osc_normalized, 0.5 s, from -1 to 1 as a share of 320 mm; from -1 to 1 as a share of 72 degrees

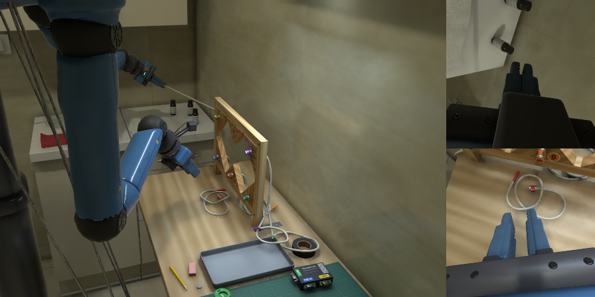R 392 32 133, 59 16 -79, 27 -96 0, 20. L 569 709 197, 80 -2 -60, 60 7 80, 5. Base. Camera -73 -957 731, 45 78 -43, 87 -49 2

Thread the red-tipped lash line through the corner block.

[0.025, 0.019, -0.028, -0.004, 0.015, -0.021, 0.58, 0.004, -0.045, -0.016, -0.003, 0.004, -0.004, 1.00, 0.000, 0.000, 0.000]
